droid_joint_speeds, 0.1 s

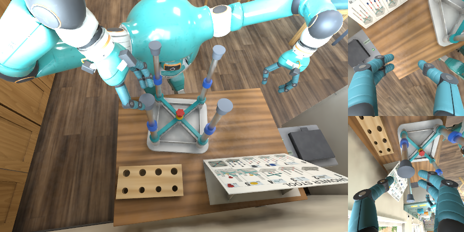R joints 143 91 -60 106 128 -100 -90, 424 -215 435, 18 36 -92, -88 48 2, 51, tips 0 -35 145, 12 34 147, -12 34 146. L joints 131 99 -74 114 -66 94 -93, 458 300 282, 10 -12 -99, -76 -65 0, 51, tips 0 34 145, 12 -33 147, -12 -33 146. Torso joints 314. Base. Camera 669 -243 787, -40 20 -89, 38 92 4

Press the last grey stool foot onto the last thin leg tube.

[0.14, 0.31, -0.03, -0.26, 0.11, -0.37, -0.37, 0.59, 0.000, 0.000, 0.000, 0.000, 0.000, 0.000, 0.000, 0.000, 0.000, 0.01, 0.00, 0.01, -0.01, 0.01, 0.01, 0.00, 0.60, 0.000, 0.000, 0.000, 0.000, 0.000, 0.000, 0.000, 0.000, 0.000, -0.005, 0.000, 0.000, 0.00]
